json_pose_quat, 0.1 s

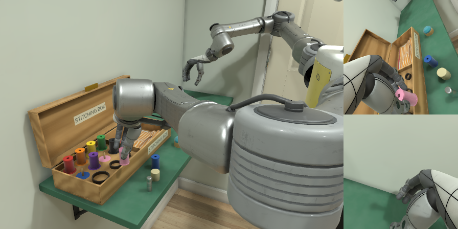R 592 -371 167, 18 8 -98, 92 -36 14, 47, tips 13 19 134, 25 82 136, 7 82 136, -12 83 132. L 605 273 129, 26 5 -96, -36 93 -5, 20, tips 16 -32 134, 25 -67 135, 6 -70 136, -11 -63 131. Base. Camera 296 808 498, 29 -87 -39, -95 -32 3
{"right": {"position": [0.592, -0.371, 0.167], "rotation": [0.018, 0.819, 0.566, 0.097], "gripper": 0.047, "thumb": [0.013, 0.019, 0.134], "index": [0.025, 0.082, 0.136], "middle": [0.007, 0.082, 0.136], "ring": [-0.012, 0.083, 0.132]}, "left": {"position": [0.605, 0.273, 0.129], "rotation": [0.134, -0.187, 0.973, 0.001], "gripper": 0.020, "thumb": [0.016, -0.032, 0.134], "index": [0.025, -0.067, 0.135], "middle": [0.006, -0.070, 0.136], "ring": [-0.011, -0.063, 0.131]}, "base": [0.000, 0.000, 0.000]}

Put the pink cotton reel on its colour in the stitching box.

{"right": {"position": [0.592, -0.372, 0.167], "rotation": [0.017, 0.819, 0.566, 0.097], "thumb": [0.014, 0.019, 0.134]}, "left": {"position": [0.616, 0.263, 0.129], "rotation": [0.136, -0.254, 0.958, 0.013], "gripper": 0.005, "thumb": [0.016, -0.043, 0.131], "index": [0.025, -0.062, 0.133], "middle": [0.006, -0.063, 0.133], "ring": [-0.011, -0.064, 0.131]}}
